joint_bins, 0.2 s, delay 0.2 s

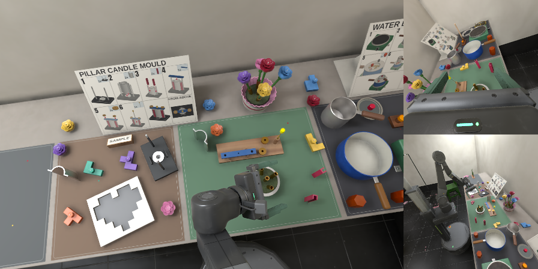R joints -11 25 120 -67 73 -15, 418 -158 1077, 3 -89 -45, -93 14 -33, 110. Torso joints 478. Base. Camera 366 49 1775, 35 -9 -93, -34 -94 -4

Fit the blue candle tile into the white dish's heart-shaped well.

128 128 128 128 128 128 255 128 146 108 112
